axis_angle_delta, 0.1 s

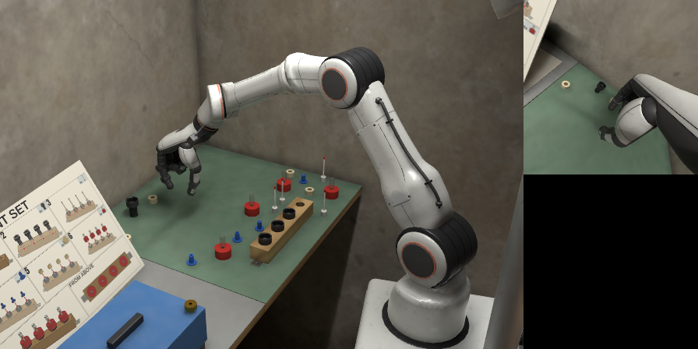R 714 -316 108, -1 0 -100, 97 -23 -1, 28, tips 22 32 177, 22 101 178, 9 61 105, -14 57 94, -30 55 84. Base. Camera 115 1012 959, 24 -84 -49, -96 -27 -1

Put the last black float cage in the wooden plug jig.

position: 5.5 0.7 -0.1; rotation: -0.22 -0.98 -0.04 0.9; gripper: 2.8; thumb: 0.0 0.1 0.0; index: 0.0 -0.1 0.0; middle: 0.0 0.1 0.0; ring: 0.0 0.0 0.0; little: 0.0 0.0 0.0
base: 0.0 0.0 0.0
